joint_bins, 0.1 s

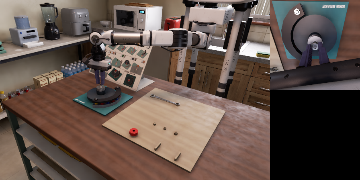R joints -5 102 97 67 77 88 105, 798 -303 102, 0 0 -100, 23 -97 0, 17. Torso joints 662. Base. Camera 1441 361 536, -73 -51 -46, -58 81 2

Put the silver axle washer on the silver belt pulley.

128 128 128 128 128 128 128 0 128 128 128 128
